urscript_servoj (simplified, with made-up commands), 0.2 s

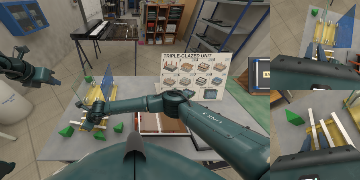R joints 66 -13 -101 73 -119 44 14, 362 268 34, 10 57 -82, 99 -17 0, 27. L joints 39 82 -29 124 -109 76 38, 453 367 256, 55 -1 -84, -1 -100 1, 16. Torso joints 469. Base. Head 0 45. Camera 111 0 550, 71 0 -71, 0 -100 0
right: servoj([1.1593, -0.2183, -1.7654, 1.2720, -2.0717, 0.7637, 0.2382])
right: rq_move(191)
left: servoj([0.6882, 1.4333, -0.5015, 2.1579, -1.9006, 1.3243, 0.6675])
left: rq_move(219)
set_torso([0.469])
set_base([0.000, 0.000, 0.0000])
set_head([-0.0016, 0.7843])

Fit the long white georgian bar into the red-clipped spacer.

right: servoj([1.1489, -0.2205, -1.7717, 1.2610, -2.0769, 0.7538, 0.2352])
